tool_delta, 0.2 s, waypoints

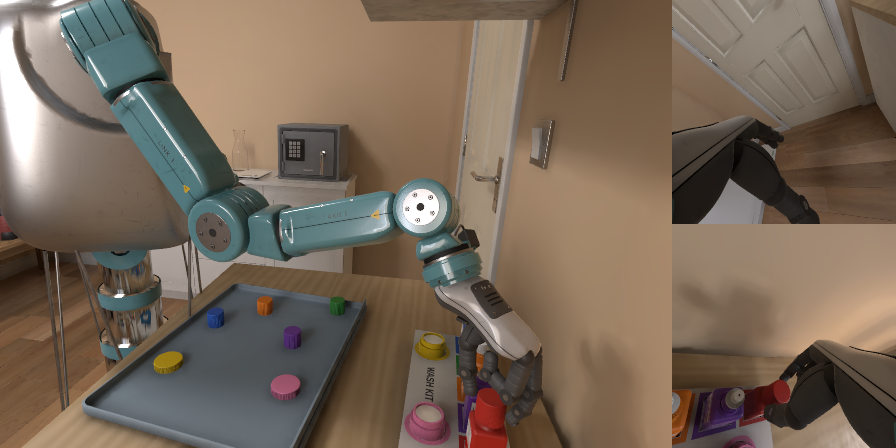R 181 307 369, 0 100 0, 56 0 -83, 23, tips 15 20 124, 15 73 126, 7 44 65. L -276 375 1274, 0 100 0, -93 0 -38, 96, tips 15 12 123, 21 -106 124, 4 -106 125. Base. Camera 419, 1 28 96, 100 -2 0

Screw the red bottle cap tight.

R500500500500500494499t500501500i500500500m500499508 L500500500 B500500500
